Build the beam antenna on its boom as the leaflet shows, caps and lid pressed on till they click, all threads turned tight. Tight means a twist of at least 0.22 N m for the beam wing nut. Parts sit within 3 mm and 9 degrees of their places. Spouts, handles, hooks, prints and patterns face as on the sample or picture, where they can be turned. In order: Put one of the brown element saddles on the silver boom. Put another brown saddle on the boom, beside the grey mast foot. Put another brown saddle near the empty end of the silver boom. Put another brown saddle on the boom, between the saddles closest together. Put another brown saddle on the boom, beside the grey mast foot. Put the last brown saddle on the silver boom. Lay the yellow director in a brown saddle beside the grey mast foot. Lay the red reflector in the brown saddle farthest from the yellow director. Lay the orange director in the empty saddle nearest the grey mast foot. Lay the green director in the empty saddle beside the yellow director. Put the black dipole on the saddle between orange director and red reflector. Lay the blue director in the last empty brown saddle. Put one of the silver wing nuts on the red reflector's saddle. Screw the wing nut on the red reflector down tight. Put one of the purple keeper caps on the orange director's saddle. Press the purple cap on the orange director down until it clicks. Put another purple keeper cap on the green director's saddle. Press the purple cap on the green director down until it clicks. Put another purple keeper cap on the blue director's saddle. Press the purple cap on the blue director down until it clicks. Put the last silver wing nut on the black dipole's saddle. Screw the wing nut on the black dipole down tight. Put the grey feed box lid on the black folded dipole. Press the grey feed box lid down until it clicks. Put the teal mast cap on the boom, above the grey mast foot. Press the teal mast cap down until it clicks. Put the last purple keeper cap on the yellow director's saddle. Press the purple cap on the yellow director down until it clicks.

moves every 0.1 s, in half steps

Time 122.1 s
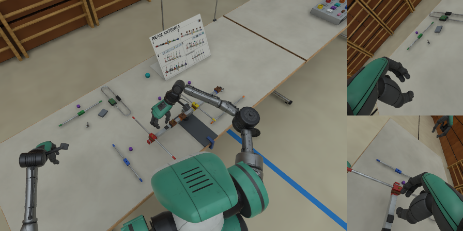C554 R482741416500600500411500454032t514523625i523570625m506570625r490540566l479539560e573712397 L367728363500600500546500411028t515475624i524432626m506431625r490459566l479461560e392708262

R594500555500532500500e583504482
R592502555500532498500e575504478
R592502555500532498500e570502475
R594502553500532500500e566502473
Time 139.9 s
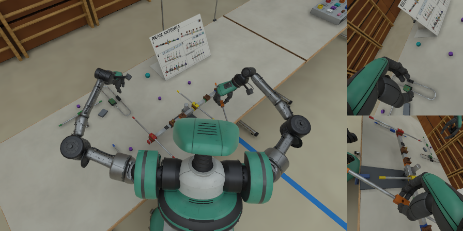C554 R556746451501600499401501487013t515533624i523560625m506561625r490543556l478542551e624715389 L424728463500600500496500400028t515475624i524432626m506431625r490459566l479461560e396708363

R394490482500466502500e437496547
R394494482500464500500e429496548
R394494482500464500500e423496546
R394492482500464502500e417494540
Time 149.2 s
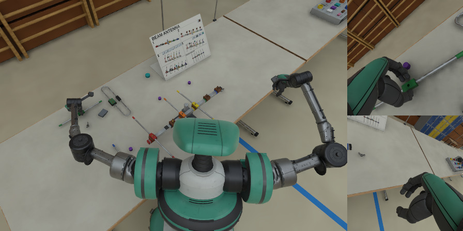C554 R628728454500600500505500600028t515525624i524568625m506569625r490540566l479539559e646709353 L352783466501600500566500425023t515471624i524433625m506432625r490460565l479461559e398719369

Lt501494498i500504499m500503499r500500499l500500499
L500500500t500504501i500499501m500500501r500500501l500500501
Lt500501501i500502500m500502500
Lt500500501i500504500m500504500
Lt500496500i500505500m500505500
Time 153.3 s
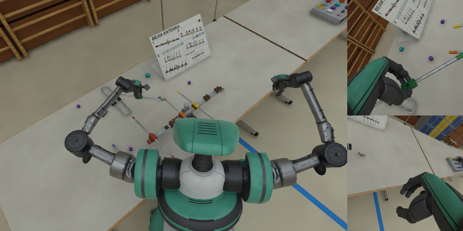C554 R628728454500600500505500600028t515525624i524568625m506569625r490540566l479539559e646710353 L448745465500600500485500401013t515467624i523439625m506439625r490458556l478458551e398710368

L611496510500524500500
L611496512502522500500
L611496512502522500500e536486555
L609496512500524498500e542484557
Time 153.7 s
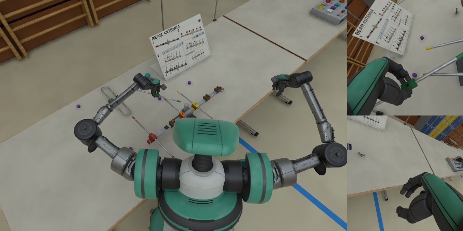C554 R628728454500600500505500600028t515525624i524568625m506569625r490540566l479539559e646710353 L472745468500600501468500405013t515467624i523439625m506439625r490458556l478458551e405708381

L609494510500524498500e549486558
L609496510500524500500e553492558
L611496512502524500500e558490556
L611496512502522500500
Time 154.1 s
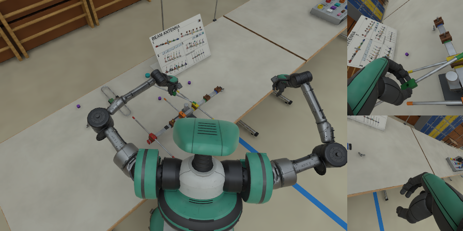C554 R628728454500600500505500600028t515525624i524568625m506569625r490540566l479539559e646710353 L496744470500600500451500413013t515467624i523439625m506439625r490458556l478458551e417705393

L609494510500522498500
L609498510500524500500
L611496512502524500500e578496544
L611496512502524500500e581492538
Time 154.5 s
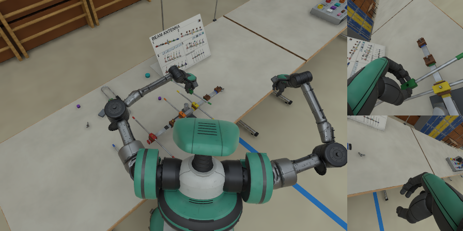C554 R628728454500600500505500600028t515525624i524568625m506569625r490540566l479539559e646709353 L520744473499600500437500423013t515467624i523440625m506439625r490458556l478458551e433704404

L607494512502522498500
L597494511502520498500
L583500508502518500500
L552510504500512500500
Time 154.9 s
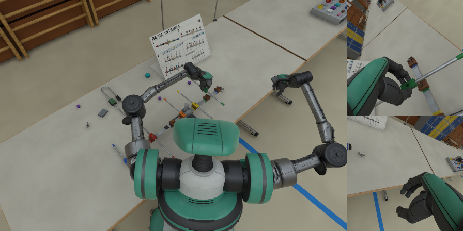C554 R628728454500600500505500600028t515525624i524568625m506569625r490540566l479539559e646709353 L540743474499600500426500433013t515467624i523440625m506439625r490458556l478458551e451705410

L524518502
L506514502
L500504500502500498500
hold
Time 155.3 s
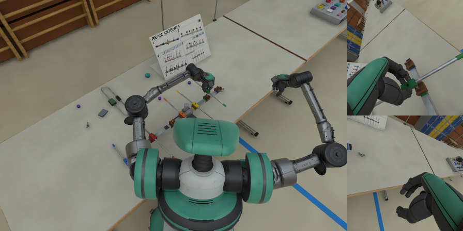C554 R628728454500600500505500600028t515525624i524568625m506569625r490540566l479539559e646709353 L541746475500600500425500433013t515467624i523440625m506439625r490458556l478458551e453706411

hold
L504506494500498500500
L507514487500496500500
L505520490500496500500
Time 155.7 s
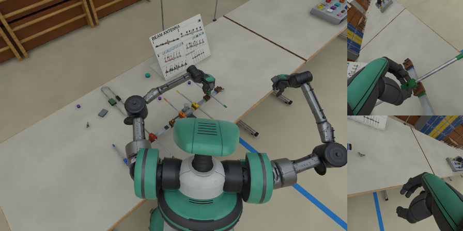C554 R628728454500600500505500600028t515525624i524568625m506569625r490540566l479539559e646709353 L542748473500600501427501432013t515467624i523440625m506439625r490458556l478458551e453707411

L502524496
L500524500e498506500
L500522500e500502500
hold
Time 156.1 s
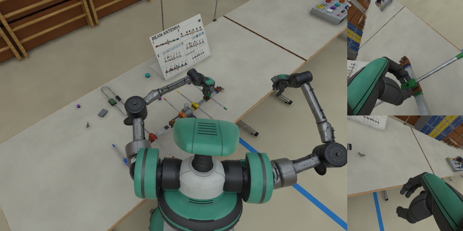C554 R628728454500600500505500600028t515525624i524568625m506569625r490540566l479539559e646709353 L543753473500600500427501432013t515467624i523440625m506439625r490458556l478458551e453708411

hold
L500500500
hold
hold
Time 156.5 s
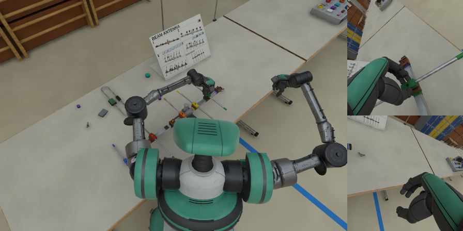C554 R628728454500600500505500600028t515525624i524568625m506569625r490540566l479539559e646709353 L543753473500600501427501432013t515467624i523440625m506439625r490458556l478458551e453708411

hold
L500504500t503482494i499510496r500499500
L500508500
L500510502
L500508500
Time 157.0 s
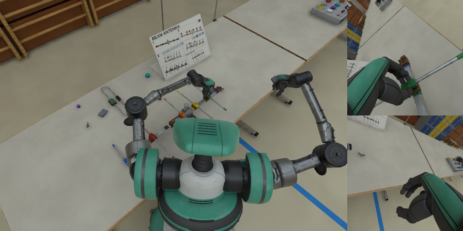C554 R628728454500600500505500600028t515525624i524568625m506569625r490540566l479539559e646709353 L543755474500600501427501432013t515467624i524440625m506439625r490457556l478458551e453709411

L498506496
L493504492
L500502500
L507502508
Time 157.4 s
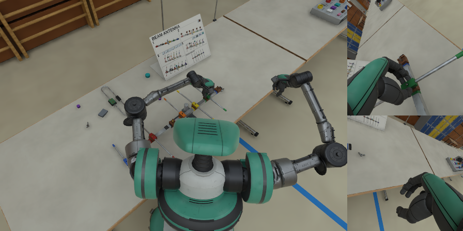C554 R628728454500600500505500600028t515525624i524568625m506569625r490540566l479539559e646709353 L542756473500600501427501432013t515467624i524439625m506439625r490457556l478458551e452710411

L504500504
L500500498t501486496i499507498m500505498
L498500498t500495499i500502500m500501500
Lt500500499i500499500m500499500
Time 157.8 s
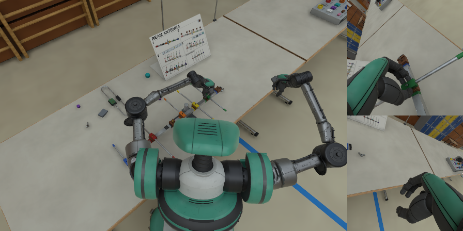C554 R628728454500600500505500600028t515525624i524568625m506569625r490540566l479539559e646709353 L543756473500600501427501432014t515468624i524440625m506439625r490457556l478458551e452710411

Lt500501500i500498500m500498500
Lt500501500i500498500m500498500
Lt500502500i500497500m500497500
Lt500504500i500495500m500495500r500501501l500501501
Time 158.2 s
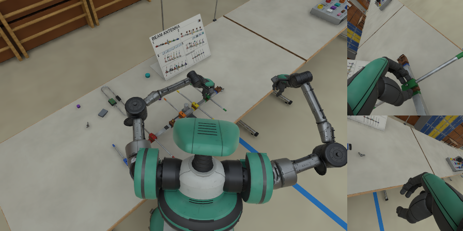C554 R628728454500600500505500600028t515525624i524568625m506569625r490540566l479539559e646709353 L543756473500600501427501432018t515470624i524437625m506437625r490457556l478458551e452710411

Lm500494500r500500503
Lt500503500i500496500r500501504l501502505
Lm500499500r500503504l500501504
Lr500502506l500501503
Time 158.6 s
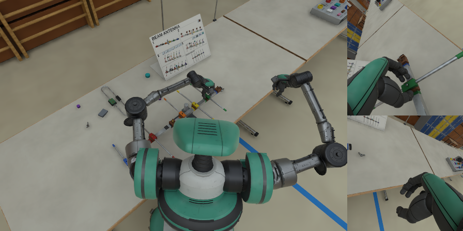C554 R628728454500600500505500600028t515525624i524568625m506569625r490540566l479539559e646709353 L542756473500600501427501432027t515474624i524432625m506431625r490459560l478460555e452710411

Ll501502503
Ll501501503
Lr500500502
hold
L500496498l500500501
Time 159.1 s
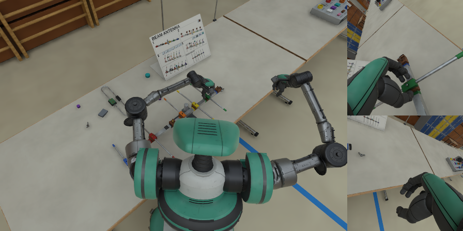C554 R628728454500600500505500600028t515525624i524568625m506569625r490540566l479539559e646709353 L543756473500600501427501432028t515474624i524432625m506432625r490460565l479461558e452710411

L500486498
L494472498l500500501
L472460496500498500500
L447458492t500504500i500496500m500496500
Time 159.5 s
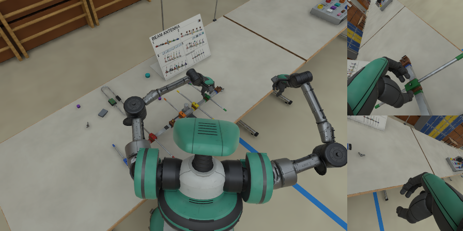C554 R628728454500600500505500600028t515525624i524568625m506569625r490540566l479539559e646709353 L540751473500600501427501431028t515474624i524432625m506432625r490460566l479462559e450708411

L419476486500496500500t500509500i500491500m500491500e428488479
L398496484t500514500i500486500m500486500e409496469
L390506482500496500500t500517500i500484500m500483500e405508461
L390506482500496500500t500518500i500483500m500482500e412508457
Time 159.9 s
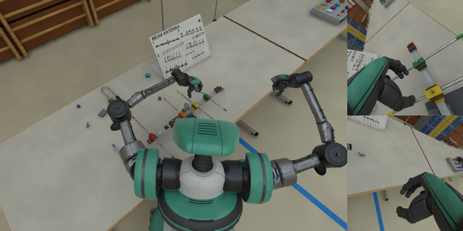C554 R628728454500600500505500600028t515525624i524568625m506569625r490540566l479539559e646710353 L520748470501600502429502429055t515488624i524418625m506418625r490460566l479461559e432707404

L390506482498496500500t500516500i500486500m500485500e418506450
L390506482498496500500i500491500
L390508482500496500500
L390508482500496500500
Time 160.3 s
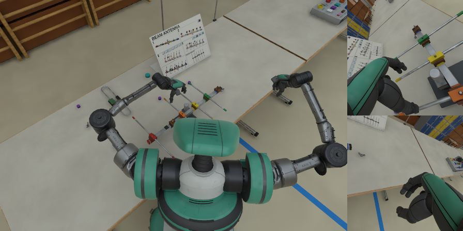C554 R628728454500600500505500600028t515525624i524568625m506569625r490540566l479539559e646709352 L497750466501600502431502427085t515504624i524403625m506403625r490460566l479461559e415709393

L390506484500496500500
L392504484500496500500
L392504482500496500500
L390506482500496500500
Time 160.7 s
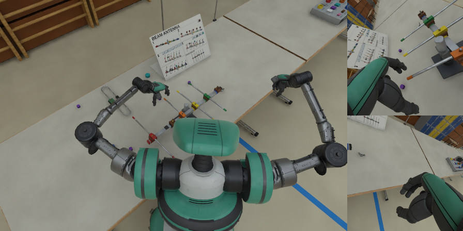C554 R628728454500600500505500600028t515525624i524568625m506569625r490540566l479539559e646709353 L473751463501600503434503425086t514504624i524403625m506403625r490460566l479461559e403713378

L390506482500496500500
L392504484500496498500
L392506484500496500500
L390506484500496500500
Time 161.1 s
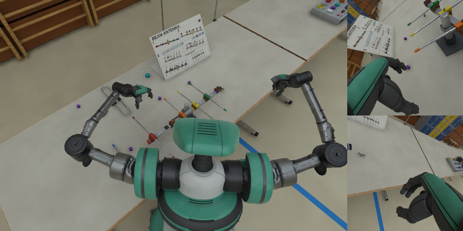C554 R628728454500600500505500600028t515525624i524568625m506569625r490540566l479539559e646709352 L450752459502600503436504423086t515504624i524403625m506403625r490460566l479461559e396714364

L390506482500496500500
L390506482500496500500
L390504484500496500500
L390506484500494500500
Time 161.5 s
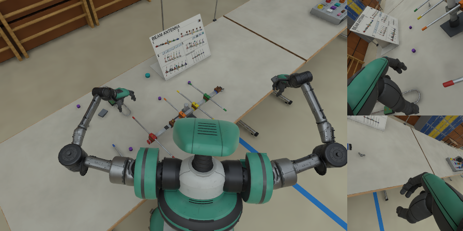C554 R628728454500600500505500600028t515525624i524568625m506569625r490540566l479539559e646709352 L426754455503600503438504422086t515504624i524403625m506403625r490460566l479461559e393715354

L392506482
L392504482500496500500
L390506484500496500500
L390506484500496500500
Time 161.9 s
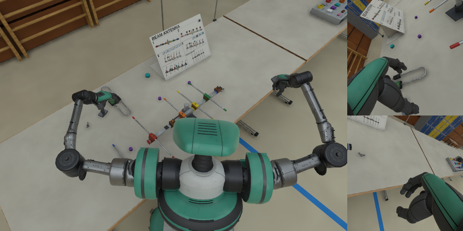C554 R628728454500600500505500600028t515525624i524568625m506569625r490540566l479539559e646709353 L403755452503600504441505420086t515504624i524403625m506403625r490460566l479461559e392715349

L390506482500496500500
L390506482502494502500
L392506484502494502500
L394506484500496500500
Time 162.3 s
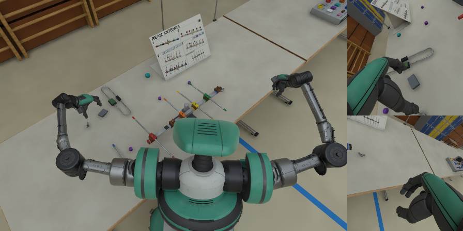C554 R628728454500600500505500600028t515525624i524568625m506569625r490540566l479539559e646709353 L379757448503600505444506417086t515504624i524403625m506403625r490460566l479461559e393715351

L407516485500496500500
L423524488
L453530494500496502500
L482530497
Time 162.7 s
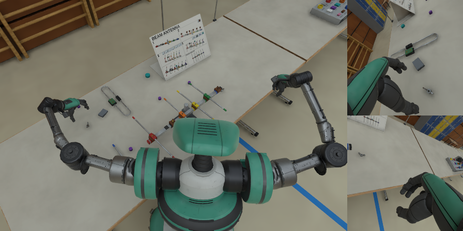C554 R628728454500600500505500600028t515525624i524568625m506569625r490540566l479539559e646709353 L363761446504600505446506416086t515504624i524403625m506403625r490460566l479461559e394716358

L496518498
hold
hold
L500500500
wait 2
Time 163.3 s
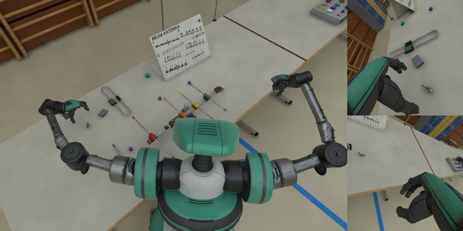C554 R628728454500600500505500600028t515525624i524568625m506569625r490540566l479539559e646709353 L363764446503600505446506416086t515504624i524403625m506403625r490460566l479461559e394717358

L500498502e498494502
Le500492502
hold
hold
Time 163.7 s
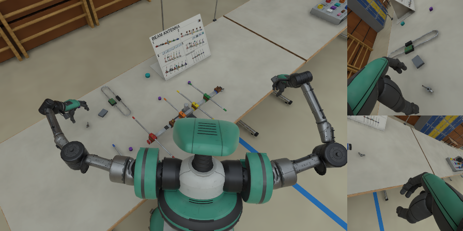C554 R628728454500600500505500600028t515525624i524568625m506569625r490540566l479539559e646709353 L363764446503600505446506416086t515504624i524403625m506403625r490460566l479461559e394716358

hold
B501500495
B502501482
B504503464
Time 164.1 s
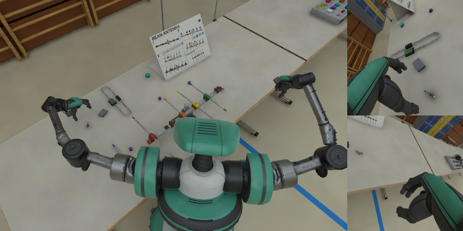C554 R632728451500600500508500600028t515525624i524568625m506569625r490540566l479539559e647709350 L367764452503600505443506418086t515504624i524403625m506403625r490460566l479461559e395716361

B506504449
B507504440
B507504438
B507504443
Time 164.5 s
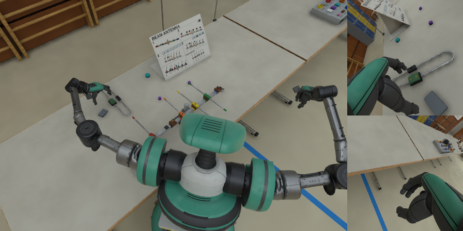C554 R653728432500600500525500597028t515525624i524568625m506569625r490540566l479539559e650709331 L392764480504600504430506429086t515504624i524403625m506403625r490460566l479461559e403716384

B505503455
B503502473
hold
hold
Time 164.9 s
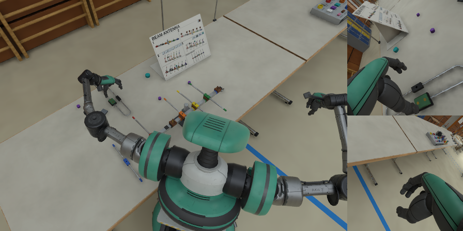C554 R660728424500600500532500595028t515525624i524568625m506569625r490540566l479539559e650709321 L403764489504600504425505434086t515504624i524403625m506403625r490460566l479461559e409716396

hold
hold
hold
L500508502
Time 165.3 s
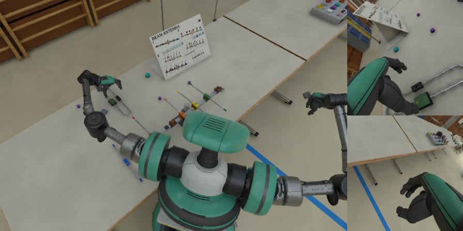C554 R660728424500600500532500595028t515525624i524568625m506569625r490540566l479539559e650709321 L403764489504600504425506434086t515504624i524403625m506403625r490460566l479461559e409716396

L500516504
L500522506
L502520506
hold
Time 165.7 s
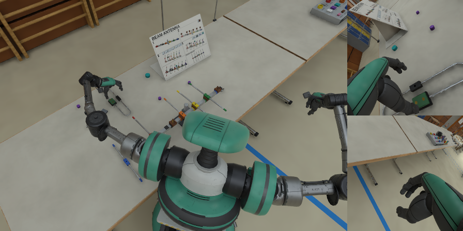C554 R660728424500600500532500595028t515525624i524568625m506569625r490540566l479539559e650709321 L403768490504600504425506434086t515504624i524403625m506403625r490460566l479461559e410717397

L500502500
hold
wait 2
L496508500
L492520499
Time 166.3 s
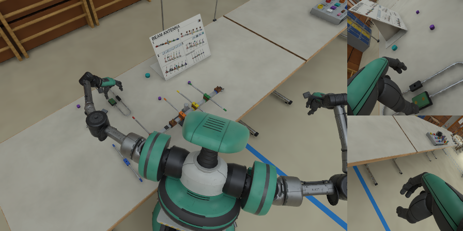C554 R660728424500600500532500595028t515525624i524568625m506569625r490540566l479539559e650709321 L403769490504600504425506434086t515504624i524403625m506403625r490460566l479461559e410717398

L488538499
L484550497
L488550499
L494542498t500497500i500502500m500502500
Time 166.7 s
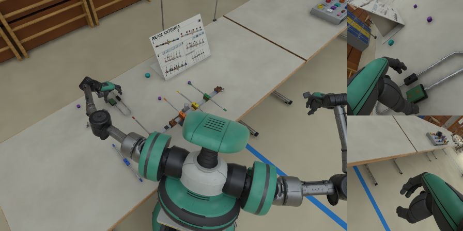C554 R660728424500600500532500595028t515525624i524568625m506569625r490540566l479539559e650709321 L400778490505600504425506434086t515504624i524403625m506403625r490460566l479461559e412720400

L500530500t501494501i499503501m500503501
L500522500t500498500i500502500
Li500501500m500501500
hold
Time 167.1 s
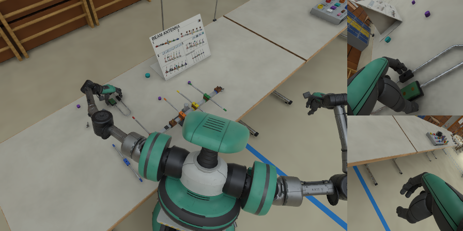C554 R660728424500600500532500595028t515525624i524568625m506569625r490540566l479539559e650709321 L400784490505600504425506434080t515500625i524406626m506406626r490460566l479461559e413721402

hold
L500500498t500495500i500504500m500505500
hold
Lt500495500i500504500m500505500
Lt500495500i500504500m500505500
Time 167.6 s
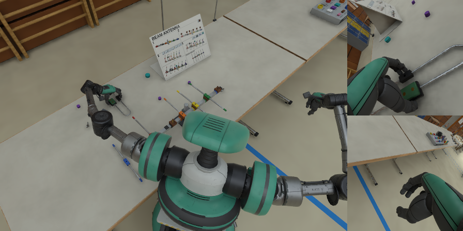C554 R660728424500600500532500595028t515525624i524568625m506569625r490540566l479539559e650709321 L400784490505600504425506434071t515496624i524410625m506410625r490460566l479461559e413721401

Lt500495500i500504500m500505500
Lt501500500i500505500m501500500
Lt500493500i500502500m500503500
Lt501481499i499507500m500508499r500500498l500499498
Lt501470497i499512500m499513498r500500497l501500497
Lt502469497i499514500m500515498l501499497
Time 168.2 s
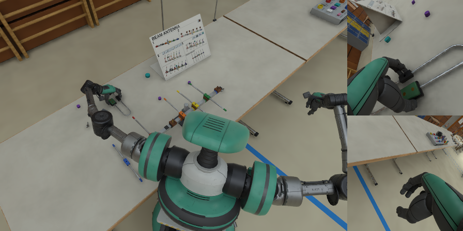C554 R660728424500600500532500595028t515525624i524568625m506569625r490540566l479539559e650709321 L400784490504600504425506434067t515494624i524412625m506412625r490460563l479461557e413721401

L500498500t502468496i499516499m500517497r500500497l501499497
Lr500500497
Ll500500498
Lr500500497l500500498
hold
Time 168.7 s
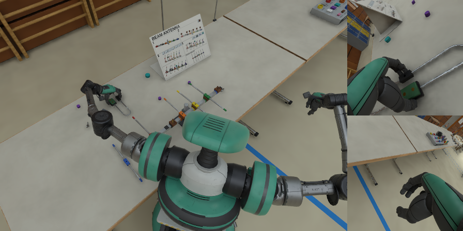C554 R660728424500600500532500595028t515525624i524568625m506569625r490540566l479539559e650709321 L400784490504600504425506434066t515494625i524413625m506413625r490460560l479460554e413721401

L500492500r500499497l500499498
L502478500
L514462495500504500500
L535450489500510500500r499499499l500499499
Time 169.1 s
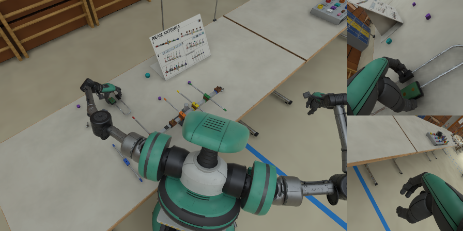C554 R660728424500600500532500595028t515525624i524568625m506569625r490540566l479539559e650709321 L401780490504600504424506435066t515494625i524413625m506413625r490459557l479459552e412720400

L563446483500514500500
L585452477500520500500
L596460475500524500500r500499499
L600462476500524498500
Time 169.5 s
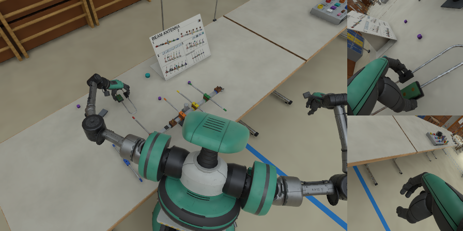C554 R660728424500600500532500595028t515525624i524568625m506569625r490540566l479539559e650709321 L417769485504600503416505446066t515494625i524413625m506413625r490458557l478458551e407716391

L602462476500524498500
L602462474500524498500
L600462474500524498500
L600462474498524498500
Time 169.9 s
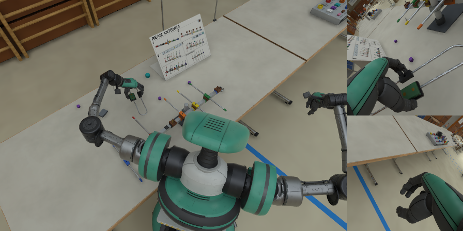C554 R660728424500600500532500595028t515525624i524568625m506569625r490540566l479539559e650709321 L439761480505600503408506461066t515494625i524413625m506413625r490458556l478458551e406715389

L600462474498524500500
L600460474500524500500
L600460476500524498500
L600462476500524498500e514494529
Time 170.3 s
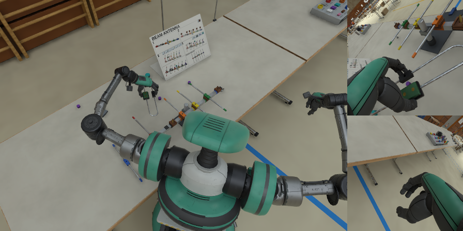C554 R660728424500600500532500595028t515525624i524568625m506569625r490540566l479539559e650709321 L461753475505600502403505478066t515494625i524413625m506413625r490458556l478458551e408715393

L600462474500524498500e519492533
L600460474500524500500e523488536
L594464475498522500500
L589466477500520500500
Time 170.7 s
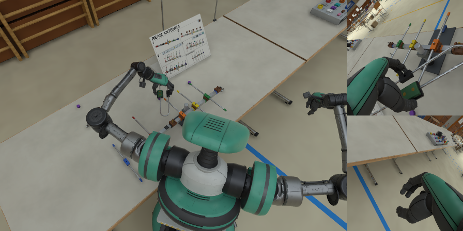C554 R660728424500600500532500595028t515525624i524568625m506569625r490540566l479539559e650709321 L482745469505600501400505496066t515494625i524413625m506413625r490458556l478458551e413713401

L571474483500516498500
L547480488500512498500
L526488494
L510496497500502500500
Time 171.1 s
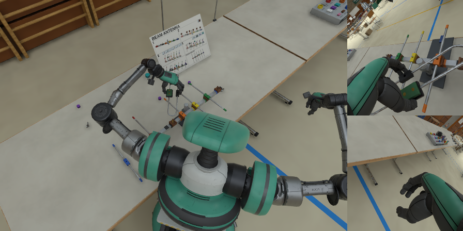C554 R660728424500600500532500595028t515525624i524568625m506569625r490540566l479539559e650709321 L493741467505600500400505505066t515494625i524413625m506413625r490458556l478458551e417712406

hold
hold
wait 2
L498500498
hold
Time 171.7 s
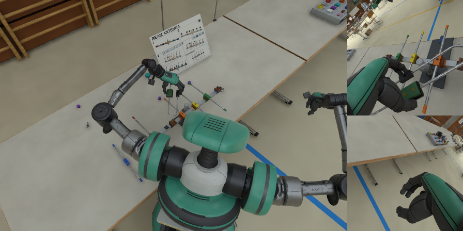C554 R660728424500600500532500595028t515525624i524568625m506569625r490540566l479539559e650709321 L493741466505600500400505505066t515494625i524413625m506413625r490458556l478458551e417712406

hold
hold
B500498503
B501492510
B503483522
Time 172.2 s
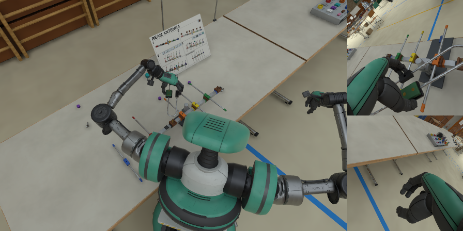C554 R659727426500600500530500595028t515525624i524568625m506569625r490540566l479539559e651709322 L492741465506600500400506503066t515494625i524413625m506413625r490458556l478458551e417712405

B505473533
B507464544
B509457553
B511451562
